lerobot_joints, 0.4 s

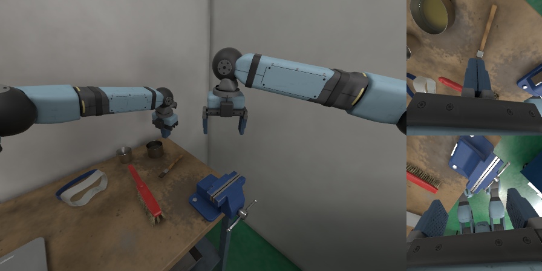R joints 98 20 -84 92 98 -98 72, 586 -43 316, 0 0 -100, 0 -100 0, 94. L joints 98 20 -110 63 97 -76 18, 779 187 178, 12 7 -99, -39 -91 -11, 0. Torso joints 306. Camera 155 4 549, 86 3 -52, 3 -100 0
{"right_j1.pos": 97.7, "right_j2.pos": 20.5, "right_j3.pos": -84.1, "right_j4.pos": 91.5, "right_j5.pos": 97.5, "right_j6.pos": -98.3, "right_j7.pos": 71.9, "right_grip.pos": 100, "left_j1.pos": 98.3, "left_j2.pos": 20.3, "left_j3.pos": -109.9, "left_j4.pos": 63.4, "left_j5.pos": 97.0, "left_j6.pos": -76.2, "left_j7.pos": 18.5, "left_grip.pos": 0, "t1.pos": 305.8}

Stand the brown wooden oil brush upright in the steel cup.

{"right_j1.pos": 97.9, "right_j2.pos": 20.5, "right_j3.pos": -84.0, "right_j4.pos": 91.5, "right_j5.pos": 97.7, "right_j6.pos": -98.5, "right_j7.pos": 72.0, "right_grip.pos": 100, "left_j1.pos": 89.1, "left_j2.pos": 8.7, "left_j3.pos": -109.4, "left_j4.pos": 40.6, "left_j5.pos": 103.3, "left_j6.pos": -83.5, "left_j7.pos": 5.3, "left_grip.pos": 52, "t1.pos": 303.4}
